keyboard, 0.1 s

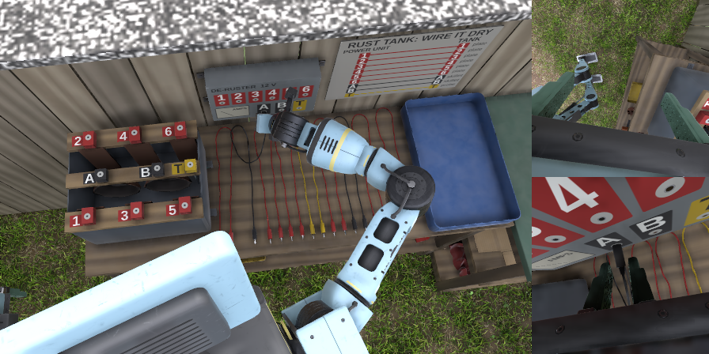R 11 1115 547, -27 81 52, 96 26 8, 22. L -521 974 -2, 1 100 0, -9 0 100, 110. Base. Camera 2075, 1 95 32, 100 -1 0

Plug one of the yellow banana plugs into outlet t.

R> d3 r8 s7 k3 e4
